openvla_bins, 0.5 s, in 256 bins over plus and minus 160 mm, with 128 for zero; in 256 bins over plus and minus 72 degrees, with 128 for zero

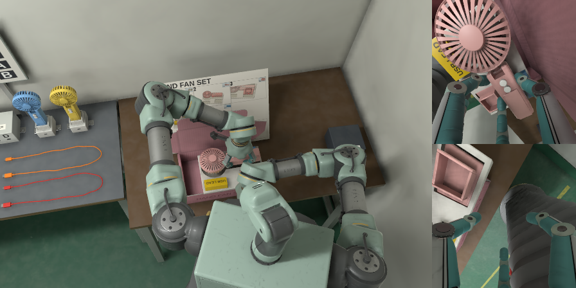R 108 200 1452, 1 46 89, 17 88 -45, 88, tips 0 -52 147, 44 26 146, -45 26 146. L 75 48 1504, -2 42 91, -18 -89 41, 47, tips 0 30 154, 26 -20 147, -25 -20 146. Base. Camera 2299, 0 -46 -89

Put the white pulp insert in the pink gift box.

130 129 128 128 128 128 159 128 128 128 128 128 128 128 128 128 130 128 129 128 128 128 59 128 128 128 128 128 128 128 128 128 128 128 128
